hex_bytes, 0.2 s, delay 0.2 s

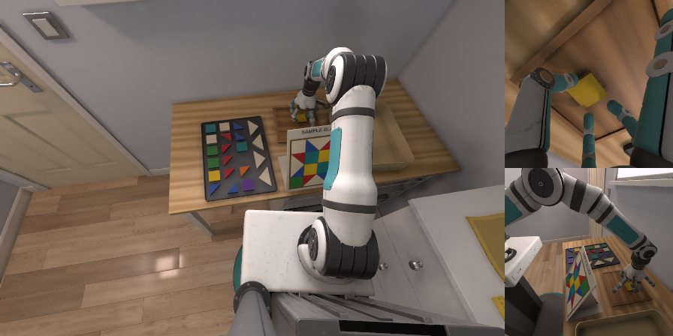R 246 780 698, 0 100 0, -100 0 -7, 60, tips 0 -38 147, 113 -36 129, 22 30 146, -23 31 147, -113 -36 129. Base. Camera 818, 0 89 46, 100 0 0

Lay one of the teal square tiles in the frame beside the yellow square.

81B9D77BF8018017E79F4800800800800800800800800800800800800800800800800800800
